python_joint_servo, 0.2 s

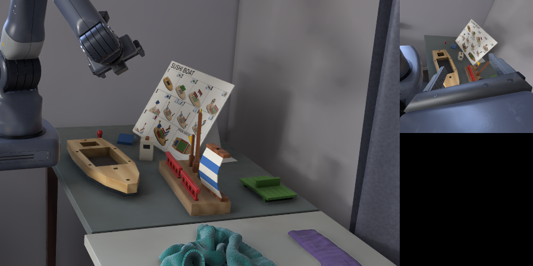R joints 73 25 97 49 109 7, 285 -203 387, 51 79 -35, 80 -27 54, 102. Torso joints 577. Base. Camera -253 -1737 689, 43 86 -28, 90 -43 8
arm.servo_j([1.281, 0.445, 1.701, 0.847, 1.898, 0.126])
arm.gripper.move(0.102)
torso.move(0.577)
base.move(0.000, 0.000, 0.000)

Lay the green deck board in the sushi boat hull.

arm.servo_j([1.192, 0.467, 1.645, 0.779, 1.872, 0.068])
